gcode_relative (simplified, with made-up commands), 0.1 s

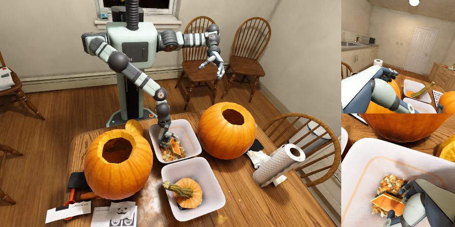R 613 95 73, 54 61 -58, -13 -62 -78, 28, tips 13 12 91, 13 67 92, 5 36 62, -8 33 55. L 469 276 399, 49 -76 -43, -86 -51 -9, 81, tips 13 10 103, 18 -89 104, 3 -89 105, -11 -90 102. Camera 1037 -161 843, -60 30 -74, 31 94 13

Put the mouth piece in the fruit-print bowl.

T1 G91 G1 X-3.8 Y-3.2 Z18.0 A0.0 B0.0 C0.0 S27.3
